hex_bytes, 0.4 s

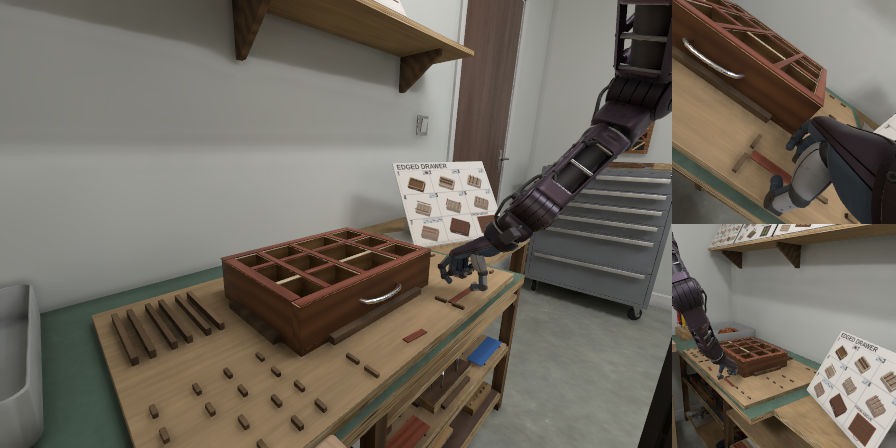R 257 281 578, -12 99 -12, -69 1 72, 23, tips 14 15 91, 13 64 92, 5 37 62, -8 34 55, -18 33 50. Base. Camera 322, 0 25 97, 100 0 0

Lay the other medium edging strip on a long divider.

7F681280B7F88187FEC927F97EA8048087DE801800800800800800800800800800800800800
